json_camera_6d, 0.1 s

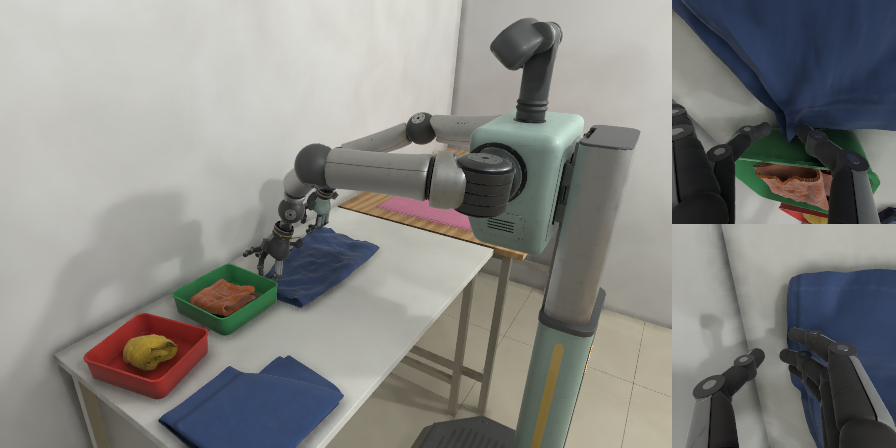R -96 4 1719, -34 73 59, 75 59 -30, 17, tips 0 -32 145, 23 15 148, 0 2 143, -23 12 148. L -215 159 1410, -38 85 36, 56 52 -65, 29, tips 0 24 145, 23 -103 129, 0 -22 146, -23 -102 129. Base. Camera 764, 0 -91 -41
{"right": {"position": [-0.096, 0.004, 1.719], "rotation": [0.567, -0.343, 0.749, 0.750, 0.591, -0.297], "gripper": 0.017, "thumb": [0.000, -0.032, 0.145], "index": [0.023, 0.015, 0.148], "middle": [0.000, 0.002, 0.143], "ring": [-0.023, 0.012, 0.148]}, "left": {"position": [-0.215, 0.159, 1.410], "rotation": [0.740, 0.041, 0.672, 0.558, 0.521, -0.646], "gripper": 0.029, "thumb": [0.000, 0.024, 0.145], "index": [0.023, -0.103, 0.129], "middle": [0.000, -0.022, 0.146], "ring": [-0.023, -0.102, 0.129]}, "base": [0.000, 0.000, 0.000]}

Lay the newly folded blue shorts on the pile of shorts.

{"right": {"position": [-0.091, -0.007, 1.708], "rotation": [0.567, -0.341, 0.750, 0.756, 0.577, -0.309], "gripper": 0.017, "thumb": [0.000, -0.032, 0.145], "index": [0.023, 0.015, 0.148], "middle": [0.000, 0.002, 0.143], "ring": [-0.023, 0.011, 0.148]}, "left": {"position": [-0.212, 0.142, 1.402], "rotation": [0.747, 0.027, 0.664, 0.557, 0.519, -0.648], "gripper": 0.029, "thumb": [0.000, 0.024, 0.145], "index": [0.023, -0.103, 0.129], "middle": [0.000, -0.023, 0.146], "ring": [-0.023, -0.102, 0.129]}, "base": [0.000, 0.000, 0.000]}
